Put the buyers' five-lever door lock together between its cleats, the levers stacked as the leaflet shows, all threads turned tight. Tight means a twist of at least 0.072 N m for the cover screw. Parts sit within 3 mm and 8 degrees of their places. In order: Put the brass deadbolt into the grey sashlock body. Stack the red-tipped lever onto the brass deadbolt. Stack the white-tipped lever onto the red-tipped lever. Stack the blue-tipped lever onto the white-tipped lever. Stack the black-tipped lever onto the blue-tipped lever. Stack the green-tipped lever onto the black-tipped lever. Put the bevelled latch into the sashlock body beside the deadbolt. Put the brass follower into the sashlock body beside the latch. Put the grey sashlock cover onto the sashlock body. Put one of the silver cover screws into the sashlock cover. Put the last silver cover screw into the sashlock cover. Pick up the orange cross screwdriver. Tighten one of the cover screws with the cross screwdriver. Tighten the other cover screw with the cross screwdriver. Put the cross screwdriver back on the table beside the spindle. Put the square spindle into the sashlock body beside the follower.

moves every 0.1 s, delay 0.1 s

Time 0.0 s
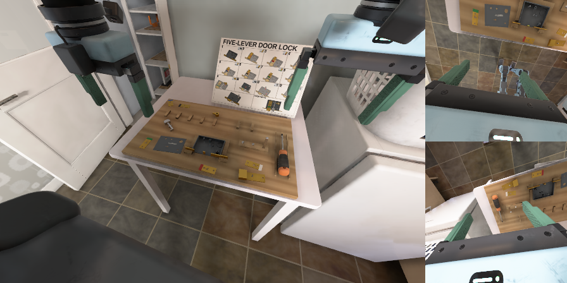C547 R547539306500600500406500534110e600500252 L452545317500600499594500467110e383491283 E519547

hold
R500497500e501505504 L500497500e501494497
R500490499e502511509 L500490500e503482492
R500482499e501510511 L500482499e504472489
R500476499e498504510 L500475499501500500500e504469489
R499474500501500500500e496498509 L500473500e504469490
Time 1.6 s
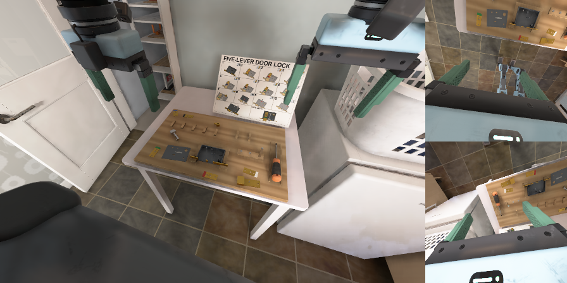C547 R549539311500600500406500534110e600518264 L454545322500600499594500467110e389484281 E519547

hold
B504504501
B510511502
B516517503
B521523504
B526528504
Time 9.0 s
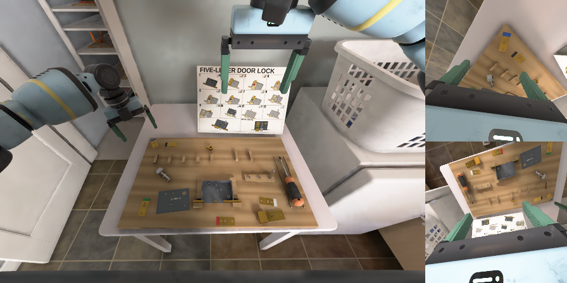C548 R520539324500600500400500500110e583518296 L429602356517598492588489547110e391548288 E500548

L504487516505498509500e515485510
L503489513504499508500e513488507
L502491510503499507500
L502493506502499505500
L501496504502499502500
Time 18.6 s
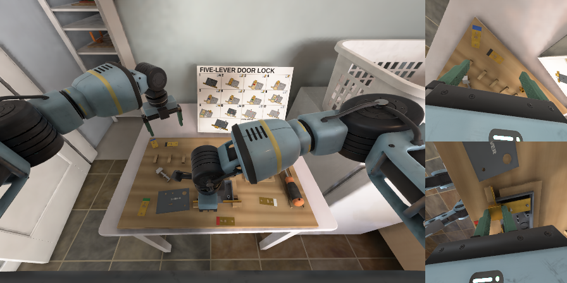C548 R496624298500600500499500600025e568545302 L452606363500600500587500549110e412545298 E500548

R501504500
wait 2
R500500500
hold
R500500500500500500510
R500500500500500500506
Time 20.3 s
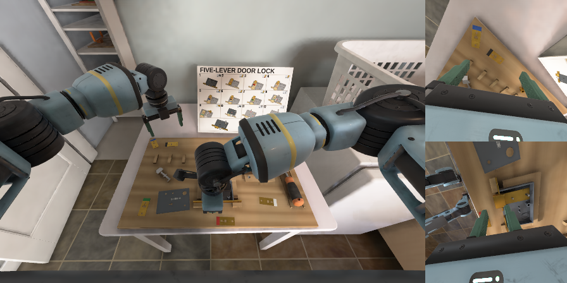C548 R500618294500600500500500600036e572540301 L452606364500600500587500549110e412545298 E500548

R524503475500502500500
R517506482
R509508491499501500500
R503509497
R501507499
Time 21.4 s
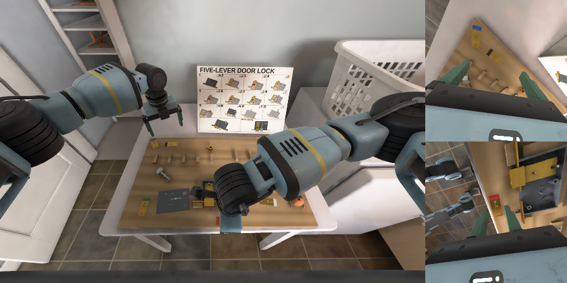C548 R509622284500600500503500600036e580543300 L452606364500600500587500549110e412545298 E500548

R500516500500501500500e495508500
R500512501
R499506500
R500502500
hold
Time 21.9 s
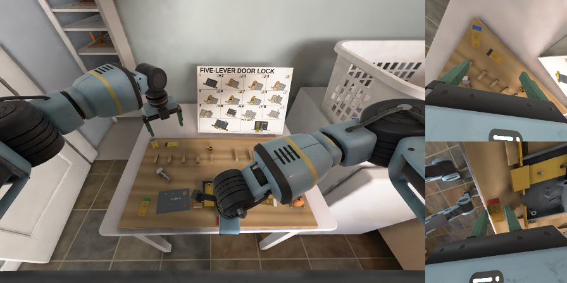C548 R509628285500600500504500600037e579546300 L452606364500600500587500549110e412545298 E500548

R500502500500500500477
hold
hold
hold
hold
hold
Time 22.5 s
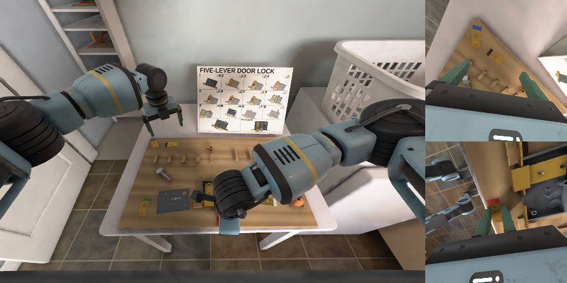C548 R509628285500600500504500600023e579546300 L452606364500600500587500549110e412545298 E500548

R500492500
R500483501500499500500
R499477503500495500500
R497478506500488500500
R493487513500474500500
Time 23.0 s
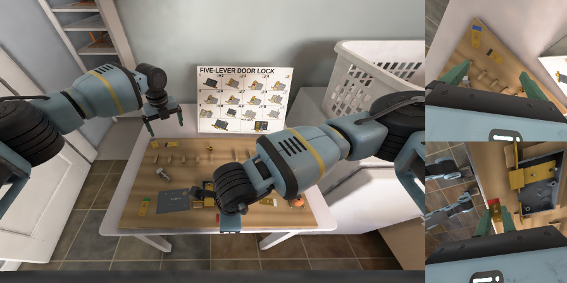C548 R508619286500600501495499600023e580540300 L452606364500600500587500549110e412545298 E500548

R488496520500461500500
R486500524500454500500e487493503
R486499526500451500500e486494502
R486499526500450500500e486497502
R486500526501450500500
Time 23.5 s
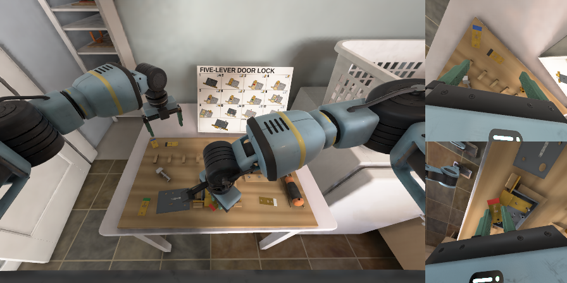C548 R501618299500600500423500563023e574537301 L452606364500600500587500549110e412545298 E500548

R487502524501452500500
R487499523500457500500
R491503516500468500500
R495507509500480501500
R498508504501491500500
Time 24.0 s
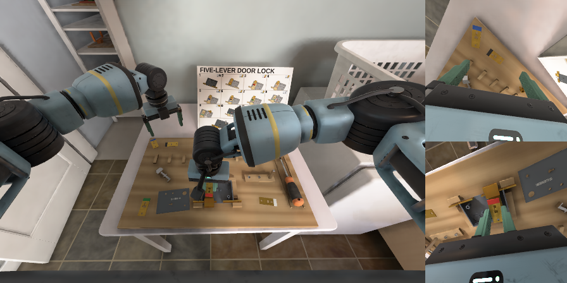C548 R496619308500600500400500501023e568539302 L452606364500600500587500549110e412545298 E500548

R499507502501497500500
hold
hold
hold
R501505500
R500509500
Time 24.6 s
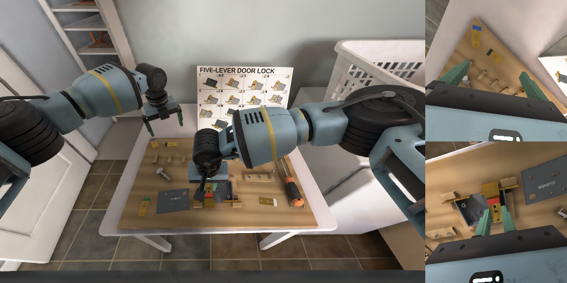C548 R496621309500600501400500499023e568540302 L452606364500600500587500549110e412545298 E500548

R500511499499500500500
R500509500
R500505500
hold
hold
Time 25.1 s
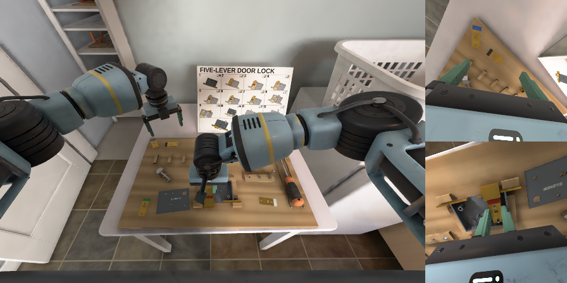C548 R496626309500600500400500499023e567543302 L452606364500600500587500549110e412545298 E500548

R500500500500500500510
R500500500500500500503
hold
R499500500
R500499500
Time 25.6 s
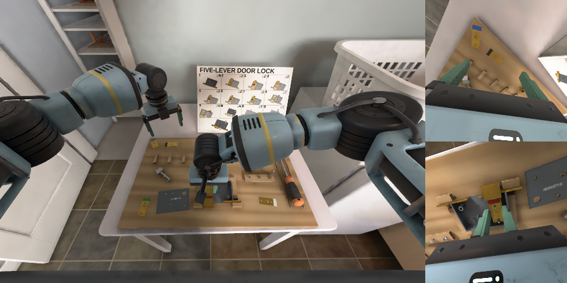C548 R496626309500600500400500499026e567543302 L452606364500600500587500549110e412545298 E500548

R501492500
R501485500
R503482500500503500500
R508482499500508500510e509485499
R520489497500520500500
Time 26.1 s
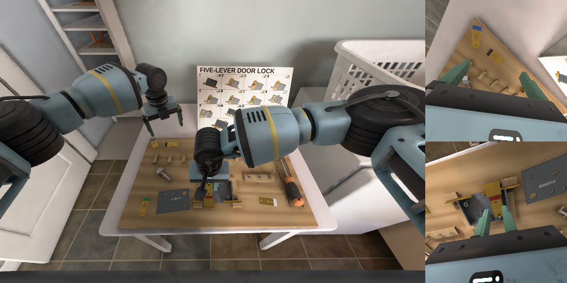C548 R497619308500600500400500504035e570539302 L452606364500600500587500549110e412545298 E500548

R533496494500532500500
R542500492499540500500
R545500492499544499500
R546500492500545499500e543495486
R547500492500546499500e544495483
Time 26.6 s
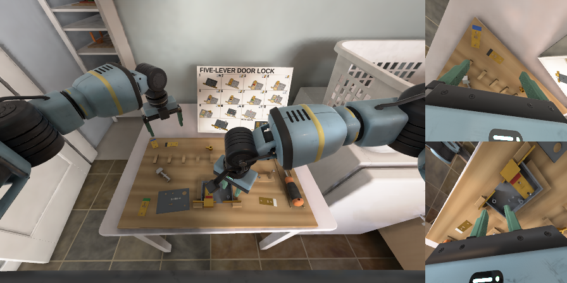C548 R516618305500600500423500563036e586537298 L452606364500600500587500549110e412545298 E500548

R547500492500546500500e543496480
R546501492499545500500
R542500493500542500500
R537502493500537499500
R525505495499525499500
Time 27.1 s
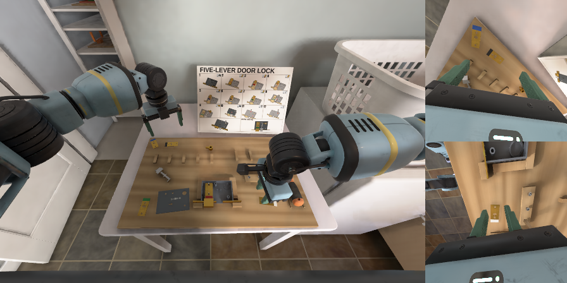C548 R542618300500600500500500600036e613536285 L452606364500600500587500549110e412545298 E500548

R513509498499513499500
R505509500500506500500
R502507500
R501504499
hold
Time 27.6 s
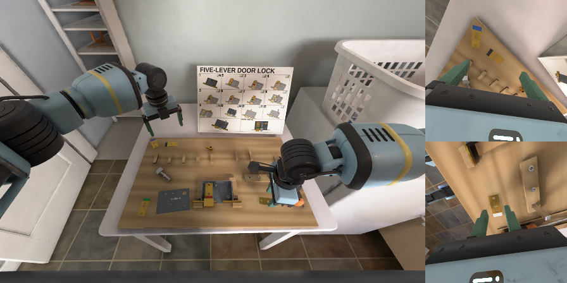C548 R546621300500600500513500599036e616538282 L452606364500600500587500549110e412545298 E500548

hold
hold
R499507501
R499514500500501500500
R500516500e494506504
R500513500
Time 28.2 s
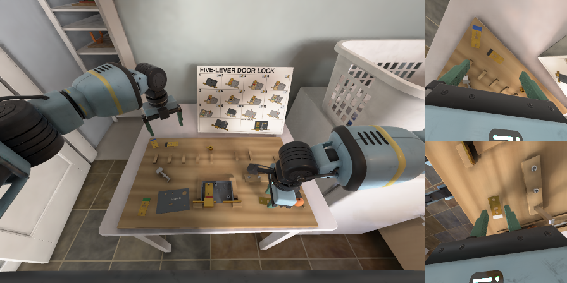C548 R546624300500600500513500599036e615540283 L452606364500600500587500549110e412545298 E500548

R500507500
hold
R500502500500500500477
hold
hold
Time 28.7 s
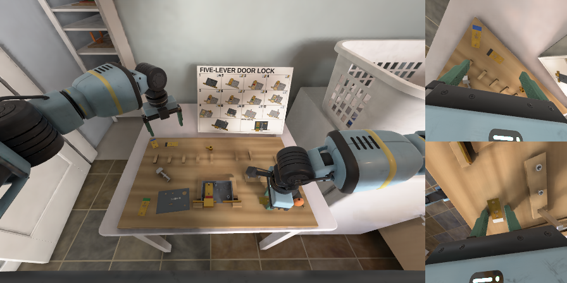C548 R546627300500600500513500599032e614541284 L452606364500600500587500549110e412545298 E500548

hold
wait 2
R500493500
R500482500
R500471500
R500467499
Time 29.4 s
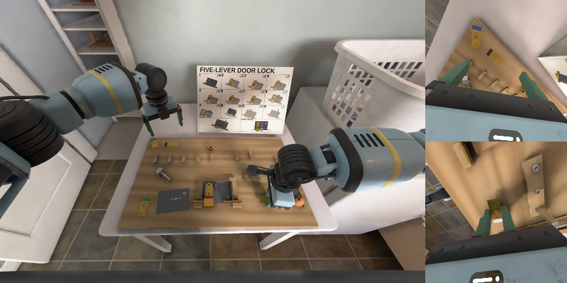C548 R546622300500600500513500599023e615538282 L452606363500600500587500549110e412545298 E500548

R499465500500501500500
R497467501499503500500e500480498
R487477503499511499500
R473488505500521499500
R458495508500533500500
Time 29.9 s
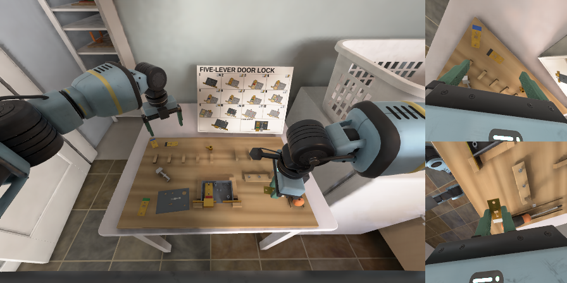C548 R543607300500600500521500598023e614530282 L452605363500600500587500549110e412545298 E500548

R448499510500542500500
R443500510500546500500e448499528
R442500510500547500500e446501524
R443500510501547501500e446501519
R446503508500544500500
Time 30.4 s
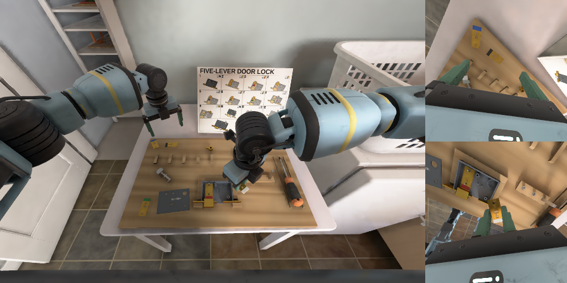C548 R516607306501600500582500557023e589531297 L452606364500600500587500549110e412545298 E500548

R457502508501535500500
R471508505500524500500
R485511504501514501500
R493514502500507501500
R497517500
